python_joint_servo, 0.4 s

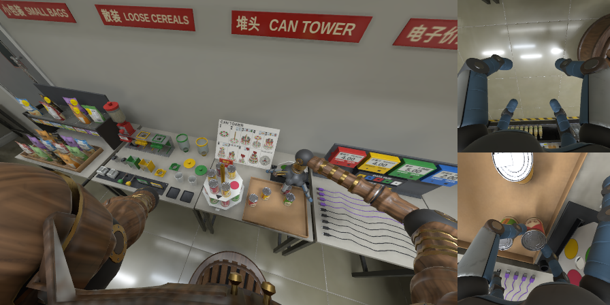R joints 52 63 -105 98 61 -80 81, 632 -229 81, -1 0 -100, 88 -48 0, 49, tips 0 -33 179, 145 0 158, 0 35 179, -142 0 161. L joints 33 37 88 93 -37 -94 7, 79 782 27, 0 0 -100, 64 -77 0, 120, tips 0 70 179, 69 0 179, 0 -69 179, -69 0 179. Torso joints 453. Base. Camera 111 19 934, 63 15 -76, 23 -97 0
right.servo_j([0.906, 1.097, -1.839, 1.705, 1.059, -1.399, 1.413])
right.gripper.move(0.049)
right.move_thumb(0.000, -0.033, 0.179)
right.move_index(0.145, 0.000, 0.158)
right.move_middle(0.000, 0.035, 0.179)
right.move_ring(-0.142, 0.000, 0.161)
left.servo_j([0.576, 0.644, 1.534, 1.631, -0.647, -1.644, 0.115])
left.gripper.move(0.120)
left.move_thumb(0.000, 0.070, 0.179)
left.move_index(0.069, 0.000, 0.179)
left.move_middle(0.000, -0.069, 0.179)
left.move_ring(-0.069, 0.000, 0.179)
torso.move(0.453)
base.move(0.000, 0.000, 0.000)

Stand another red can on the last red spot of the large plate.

right.servo_j([0.907, 1.122, -1.832, 1.730, 1.081, -1.412, 1.430])
right.gripper.move(0.031)
right.move_thumb(0.000, -0.016, 0.169)
right.move_index(0.135, 0.000, 0.166)
right.move_middle(0.000, 0.008, 0.165)
right.move_ring(-0.133, 0.000, 0.168)
left.servo_j([0.576, 0.644, 1.535, 1.630, -0.646, -1.643, 0.115])
left.gripper.move(0.121)
left.move_index(0.070, 0.000, 0.179)
left.move_middle(0.000, -0.070, 0.179)
left.move_ring(-0.070, 0.000, 0.179)
